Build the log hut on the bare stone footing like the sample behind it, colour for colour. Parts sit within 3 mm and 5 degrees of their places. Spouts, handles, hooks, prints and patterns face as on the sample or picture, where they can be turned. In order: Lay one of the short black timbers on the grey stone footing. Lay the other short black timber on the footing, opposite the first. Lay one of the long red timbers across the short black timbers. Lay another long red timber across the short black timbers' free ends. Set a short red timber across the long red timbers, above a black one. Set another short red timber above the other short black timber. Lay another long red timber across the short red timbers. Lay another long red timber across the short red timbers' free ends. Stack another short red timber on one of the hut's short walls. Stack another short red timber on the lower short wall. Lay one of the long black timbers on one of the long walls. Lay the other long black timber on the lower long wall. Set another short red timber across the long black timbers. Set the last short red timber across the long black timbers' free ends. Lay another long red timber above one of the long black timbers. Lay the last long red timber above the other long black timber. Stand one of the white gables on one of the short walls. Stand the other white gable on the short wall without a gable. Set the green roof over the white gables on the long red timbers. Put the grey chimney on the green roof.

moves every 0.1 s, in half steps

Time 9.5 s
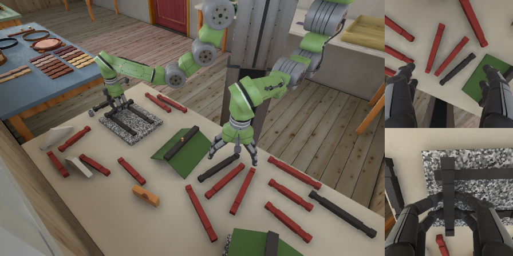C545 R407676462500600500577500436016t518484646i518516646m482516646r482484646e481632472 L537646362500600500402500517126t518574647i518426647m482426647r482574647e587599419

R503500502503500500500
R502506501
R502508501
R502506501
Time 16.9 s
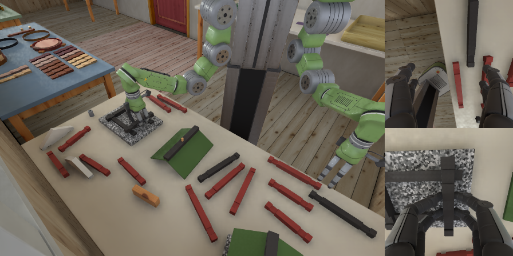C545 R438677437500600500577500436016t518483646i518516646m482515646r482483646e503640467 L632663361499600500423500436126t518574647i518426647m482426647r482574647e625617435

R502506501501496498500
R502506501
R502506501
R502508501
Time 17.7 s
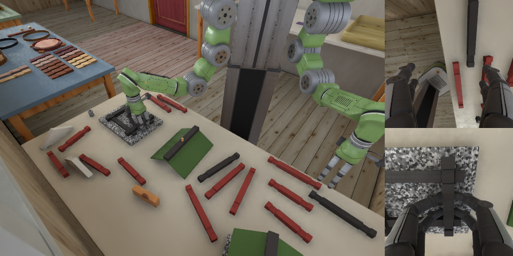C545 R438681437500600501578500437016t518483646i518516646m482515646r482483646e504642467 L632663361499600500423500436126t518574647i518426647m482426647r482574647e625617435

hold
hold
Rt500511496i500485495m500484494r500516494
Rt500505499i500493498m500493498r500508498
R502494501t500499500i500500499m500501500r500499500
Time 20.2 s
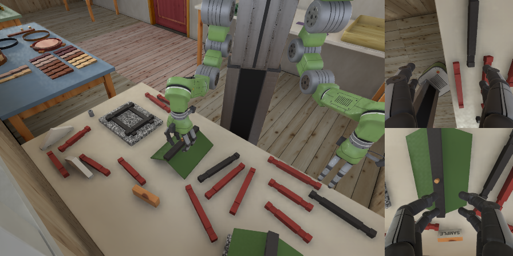C545 R494662388499600501583502444038t518473647i518527647m482527647r482473647e517625456 L632663361499600500423500436126t518574647i518426647m482426647r482574647e625618435

R611514424497496498500
R612520426497496498500
R613524428496496499500
R615526432498496499500
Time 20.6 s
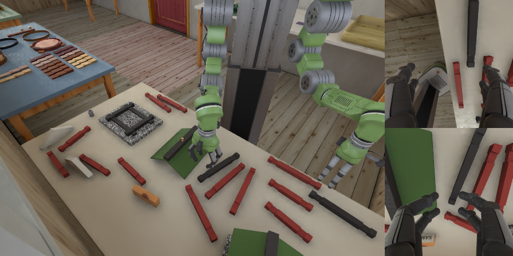C545 R517668372499600501584501446038t518473647i518527647m482527647r482473647e522630445 L632663361499600500423500436126t518574647i518426647m482426647r482574647e625618435

R618526435498496499500
R619526436497496498500
R617526439496496499500
R605522448496496499500
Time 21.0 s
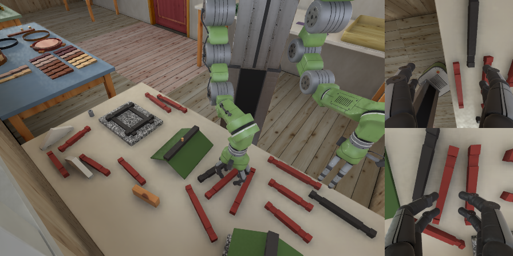C545 R541675359499600502586502449038t518473647i518527647m482527647r482473647e531631434 L632663361499600500423500436126t518574647i518426647m482426647r482574647e625618436

R587518457
R558510472497498498500
R528502487
R511498496
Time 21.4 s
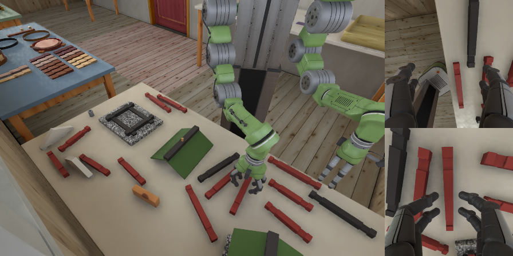C545 R552678354499600501586501450038t518473647i518527647m482527647r482473647e537629428 L632663361499600500423500436126t518574647i518426647m482426647r482574647e625618436

hold
R497494500
hold
hold
hold
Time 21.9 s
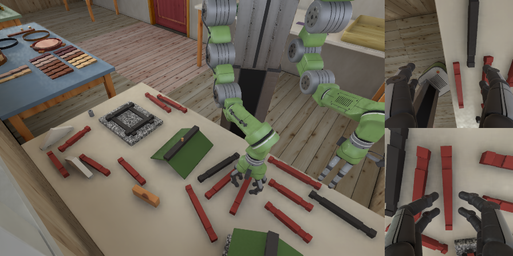C545 R552677354500600500586500450038t518473647i518527647m482527647r482473647e537629428 L632663361499600500423500436126t518574647i518426647m482426647r482574647e625618436

R496496502
R495496503
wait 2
R499496502
hold
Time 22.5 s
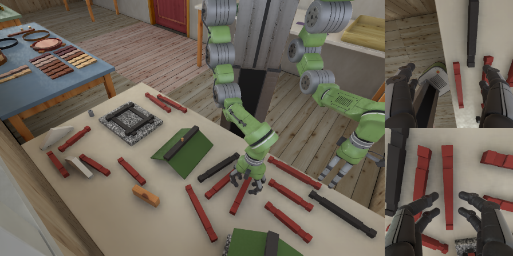C545 R552677354500600500586500450038t518473647i518527647m482527647r482473647e536629428 L632663361499600500423500436126t518574647i518426647m482426647r482574647e625618436

R499506502t500505500i500495500m500494500r500505500
R500524503
R499538504t500505500i500495500m500494500r500505500
R499536504498500499500t500505500i500495500m500494500r500505500
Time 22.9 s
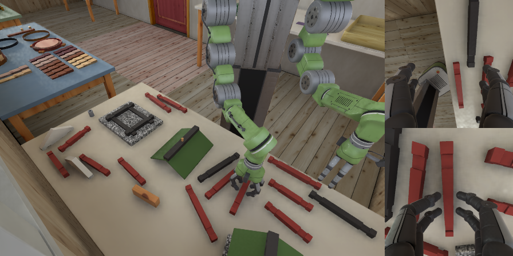C545 R552684354500600501586500450027t518479647i518522647m482521647r482478647e536630428 L632663361499600500423500436126t518574647i518426647m482426647r482574647e625618436

R498526503t500505500i500495500m500494500r500505500
R499512502t500505500i500495500m500494500r500505500
Rt500505500i500495500m500494500r500505500
Rt500499500i500495500m500499500r500501500
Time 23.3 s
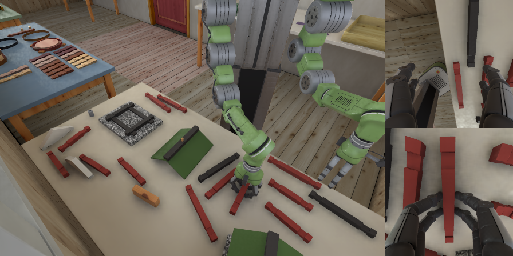C545 R552686354500600500586500450019t518483647i518517647m482517648r482482647e536631429 L632663361499600500423500436126t518574647i518426647m482426647r482574647e625618436

R498492503t500503499i500496499m500494498r500505499
R498482503t500508497i500489496m500487495r500512496
R491460508500498500500t500514495i500484493m500481492r500519493
R476430517500494500500t500514494i500483492m500481491r500519491
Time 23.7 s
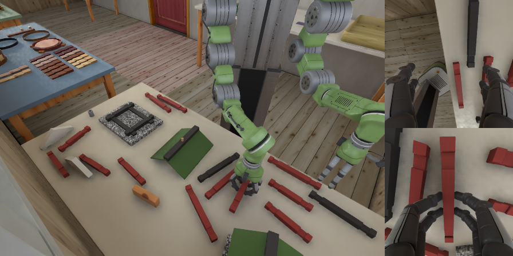C545 R551681355500600500587500451016t518484647i518516647m482515647r482483647e536631429 L632663361499600500423500436126t518574647i518426647m482426647r482574647e625618435

R454410530500486500500r500519492
R428402545500480500500m500481492r500518492
R410412556502474501500t500512495
R396434563502470501500
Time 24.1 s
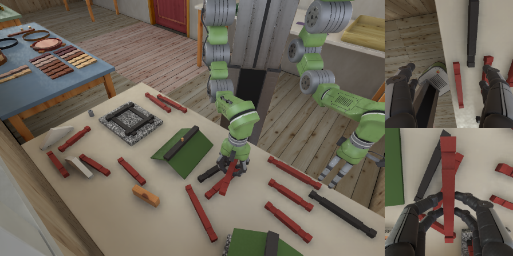C545 R536663364500600499594499465016t518484646i518516646m482515647r482483646e530629435 L632663361499600500423500436126t518574647i518426647m482426647r482574647e625617436

R390460569502468501500
R387480572503468500500
R387492572504468501500
R389498570503468502500
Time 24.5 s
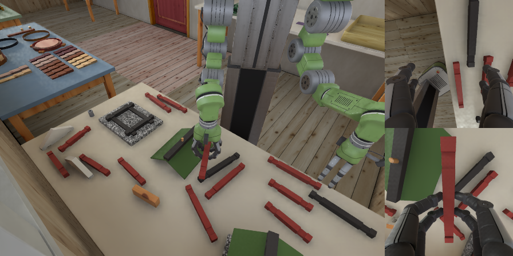C545 R513660378501600500599499487016t518484646i518516646m482515647r482483646e523624448 L632663361499600500423500436126t518574647i518426647m482426647r482574647e626617435

R389498570500466503500
R389498570502466501500
R389498570502468501500
R386498570502468501500
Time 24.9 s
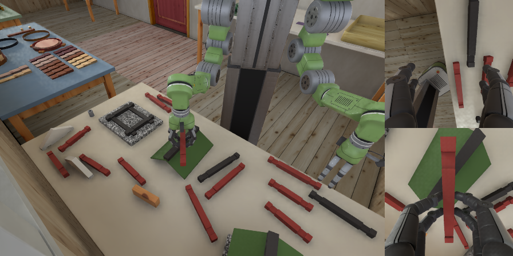C545 R490660392501600499599499510016t518484646i518516646m482515647r482483646e518623458 L632663361499600500423500436126t518574647i518426647m482426647r482574647e626617435

R387498572500468503500
R389498570500466503500
R389498570502466501500
R389504570502468501500
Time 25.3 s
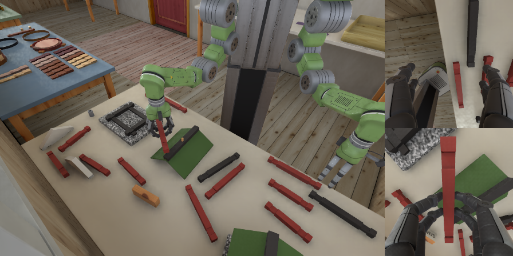C545 R467660406501600500594499533016t518484646i518516646m482515647r482483646e514620463 L632663361499600500423500436126t518574647i518426647m482426647r482574647e626618435

R389510570500468503500
R389518570500468503500
R387524572500466503500
R387528572500466503500
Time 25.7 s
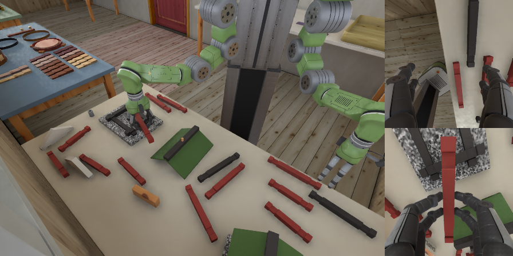C545 R447664419501600500586499552016t518484646i518516646m482515647r482483646e506619463 L632663361499600500423500436126t518574647i518426647m482426647r482574647e626618435

R389526570500468503500
R389526570500468503500
R395526568500470503500
R409524558500472503500
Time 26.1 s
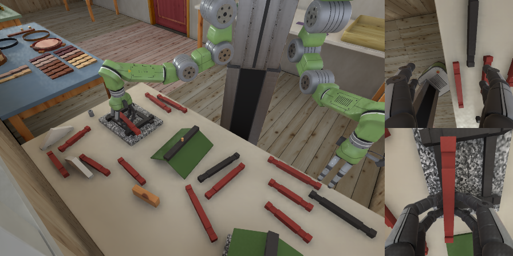C545 R422671434501600500570499571016t518484646i518516646m482515647r482483646e493618463 L632663361499600500423500436126t518574647i518426647m482426647r482574647e626618435

R428518545500478503500
R456508529500486503500
R480502515
hold
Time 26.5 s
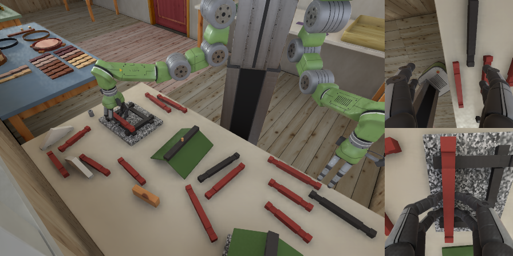C545 R413674439501600500564499577016t518484646i518516646m482515647r482483646e486617464 L631663361499600500423500436126t518574647i518426647m482426647r482574647e626618435

hold
hold
hold
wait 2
R504496501
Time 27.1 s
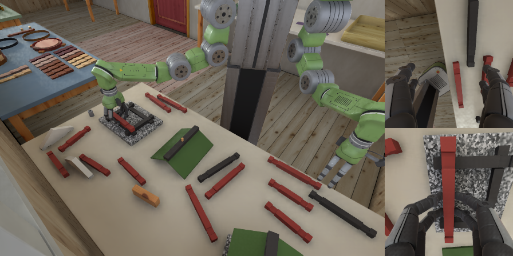C545 R413674439500600500564500577016t518484646i518516646m482515647r482483646e486617464 L632663361499600500423500436126t518574647i518426647m482426647r482574647e625618435

hold
hold
hold
hold
R503498502500498500500
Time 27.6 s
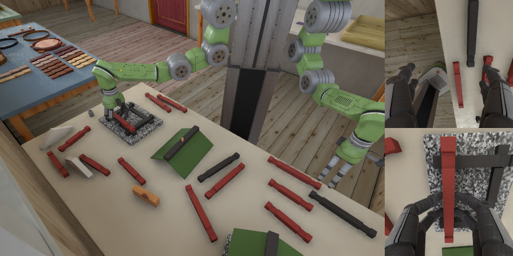C545 R414674439500600500564500577016t518484646i518516646m482515647r482483646e486617464 L632663361499600500423500436126t518574647i518426647m482426647r482574647e625618435

R505504504500496500500
R506506502
R504508501500498500500
R503508500
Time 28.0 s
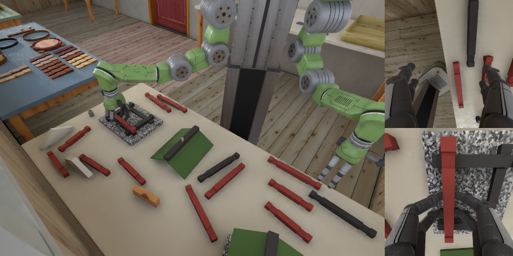C545 R414676439500600501562499578016t518484646i518516646m482515647r482483646e487618464 L632663361499600500423500436126t518574647i518426647m482426647r482574647e625618435

R502508501
R502506501
R503504502
hold
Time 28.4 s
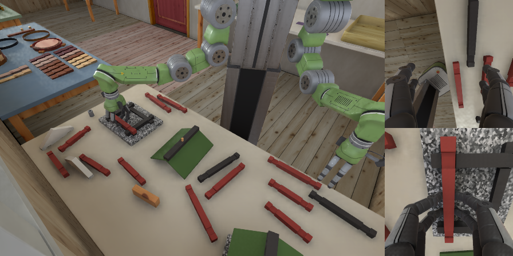C545 R414678439500600500562499578016t518484646i518516646m482515647r482483646e487619464 L632663361499600500423500436126t518574647i518426647m482426647r482574647e625618435

R503498502
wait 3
Rt500511496m500483493
R502496501t500505498i500492497m500491497r500509497
Rt500499500i500500501m500500501r500500501
Ri500501500m500501500r500499500
Rt500499500i500501500m500501500r500499500
R502496501t500498500i500502499m500502499r500498499
Rt500497500i500503500m500503500r500497500
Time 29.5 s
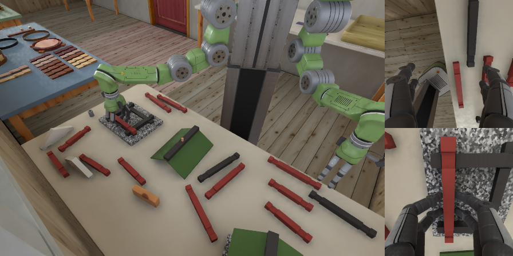C545 R414678439500600501562499578021t518482647i518519647m482518647r482481647e487619464 L632663361499600500423500436126t518574647i518426647m482426647r482574647e625618435

R502494501t500493500i500507500m500509500r500493500
R502490501m500507500
R503480502
R507466501500498500500
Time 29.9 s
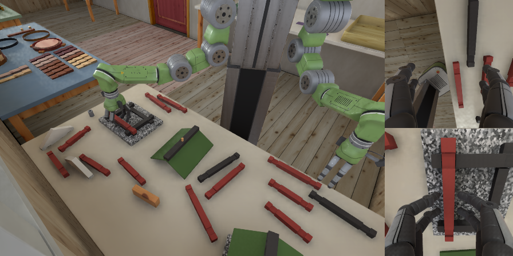C545 R414677439500600501562499578034t518475647i518525647m482525647r482475647e487619464 L632663361499600500423500436126t518574647i518426647m482426647r482574647e625618435

R520438490500492500500
R541418477500486500500
R571426459500478500500
R597450444498470499500
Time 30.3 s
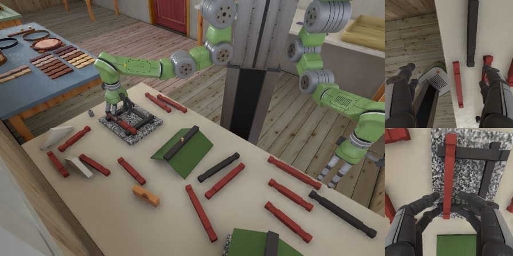C545 R422664434499600500554500584035t518475647i518526647m482526647r482474647e492614463 L631663361500600500423500436126t518574647i518426647m482426647r482574647e625618435

R612474436498464499500
R617488432500462497500
R619496431500460497500
R616498431500460497500
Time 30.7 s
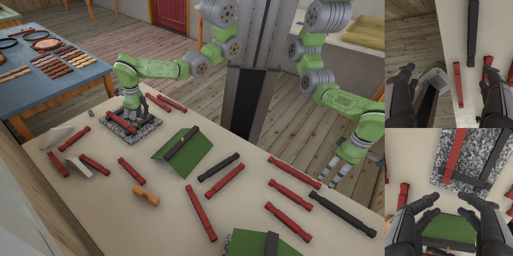C545 R445660420499600500531500595035t518475647i518526647m482526647r482474647e507615464 L632663361499600500423500436126t518574647i518426647m482426647r482574647e625618435

R619498431500462497500e547514502
R617496432498462499500
R617498432498460499500
R619496431500460497500
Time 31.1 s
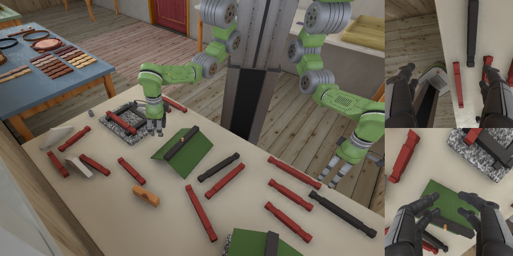C545 R469660405499600500503500600035t518475647i518526647m482526647r482474647e516616464 L632663361500600500423500436126t518574647i518426647m482426647r482574647e625618435

R619498431500462497500
R619498431498462499500
R617498432498462499500
R619496431498460499500
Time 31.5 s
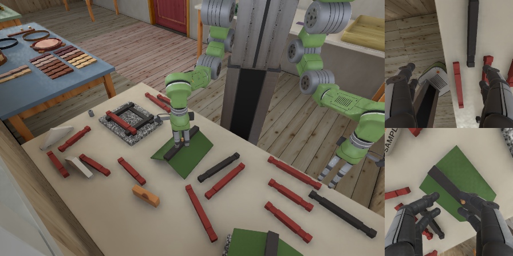C545 R493660391499600500476500597035t518475647i518526647m482526647r482474647e520616461 L632663361499600500423500436126t518574647i518426647m482426647r482574647e625618435

R617500432500460497500
R619508431500460497500
R616530431498462499500
R615550432498462499500e528518448 Le500502500
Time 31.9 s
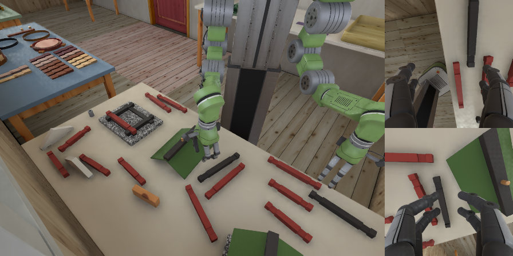C545 R517663376499600501450499586035t518475647i518526647m482526647r482474647e524617451 L632663361499600500423500436126t518574647i518426647m482426647r482574647e625618435

R604562439498466499500
R588562450497472498500
R559546467497482498500
R532526485497490498500
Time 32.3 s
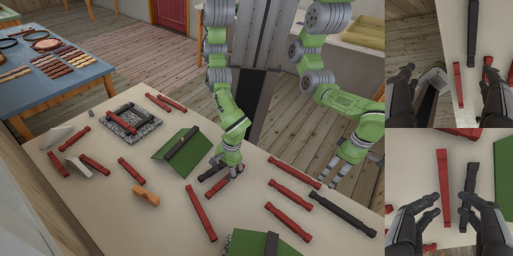C545 R535676365499600501434499575035t518475647i518526647m482526647r482474647e529620442 L632663361499600500423500436126t518574647i518426647m482426647r482574647e625618435

R511508496
hold
hold
hold
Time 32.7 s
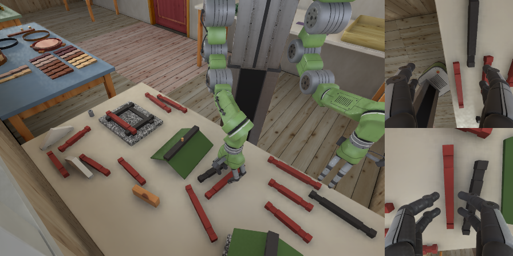C545 R536677365500600500432500574035t518475647i518526647m482526647r482474647e529621441 L632663361499600500423500436126t518574647i518426647m482426647r482574647e626618435

hold
hold
R499498502
R498498503
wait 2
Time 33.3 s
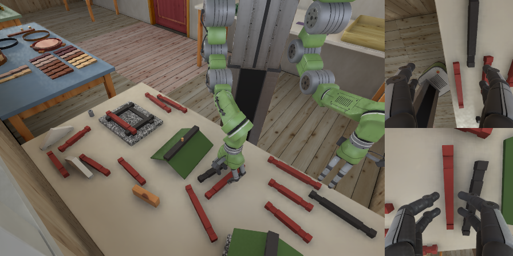C545 R536677365500600500432500574035t518475647i518526647m482526647r482474647e529621441 L632663361499600500423500436126t518574647i518426647m482426647r482574647e626618435

hold
R499518502t500505500i500495500m500494500r500505500
R497536500500498500500
R499540502t500505500i500495500m500494500r500505500
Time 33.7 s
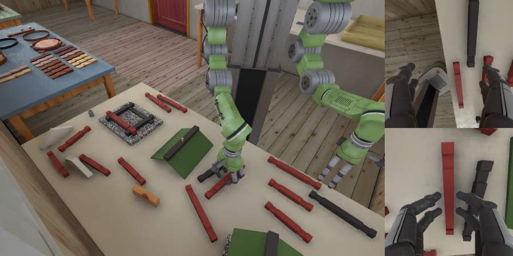C545 R536682364500600500432500573027t518479647i518522647m482521647r482478647e529622441 L632663361499600500423500436126t518574647i518426647m482426647r482574647e625618435

R499528502t500505500i500495500m500494500r500505500
R500516503t500505500i500495500m500494500r500505500
R499504502t500505500i500495500m500494500r500505500
Rt500499500i500498500m500499500r500506500
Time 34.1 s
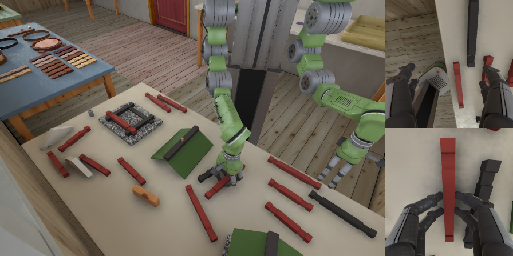C545 R536686364500600500432500573019t518483647i518518647m482517648r482482647e529624441 L632663361499600500423500436126t518574647i518426647m482426647r482574647e626618435

Rt500503499i500495498m500494498r500505498
R499490502t500508496i500488495m500487494r500511495
R496476505500502500500t500513495i500482493m500481492r500517492
R484444510500506500500t500513495i500482493m500481492r500519492
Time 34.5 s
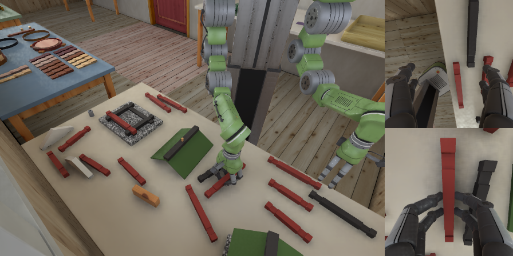C545 R535683365500600500433500574016t518484646i518516646m482516646r482483646e529623442 L632663361499600500423500436126t518574647i518426647m482426647r482574647e625618435

R468418521500510500500
R442402538500518500500r500518493
R419404554502528501500
R404422564502534501500
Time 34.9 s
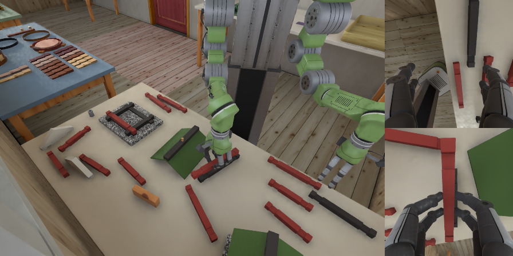C545 R523664373500600499445501583016t518484646i518516646m482516646r482484646e526618447 L632663361499600500423500436126t518574647i518426647m482426647r482574647e626618435

R397444569502536501500
R395470572502536501500
R395488575503536500500
R398496578503536500500
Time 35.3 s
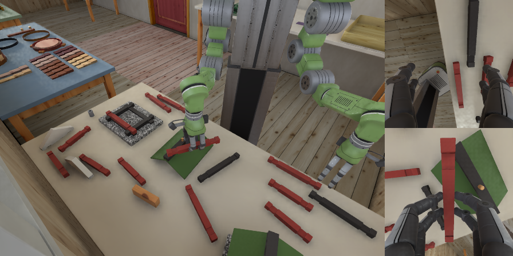C545 R501659388501600499468501595016t518484646i518516646m482516646r482484646e521616458 L632663361499600500423500436126t518574647i518426647m482426647r482574647e626618435

R401498580502536501500
R402498583502536501500
R403498584502536501500
R405496585502538501500
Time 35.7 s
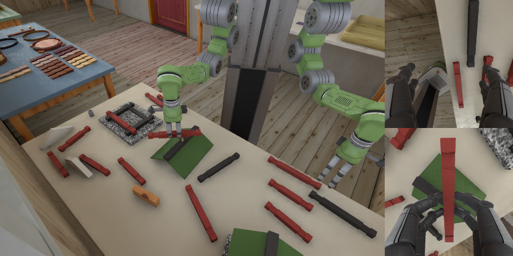C545 R481659404501600499493501600016t518484646i518516646m482516646r482484646e520616467 L632663361499600500423500436126t518574647i518426647m482426647r482574647e626618435

R405498588502538501500
R407504589503536502500
R411512590503536502500
R413518591502536501500
